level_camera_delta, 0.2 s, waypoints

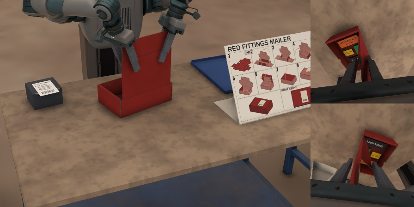R -91 709 1558, 25 93 27, -73 0 68, 65. L 21 711 1637, -33 93 -15, 42 0 -91, 32. Base. Camera 917, 0 49 87, 100 -1 0

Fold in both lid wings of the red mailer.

R500499493498521502455 L506499498501479498481 B500500500
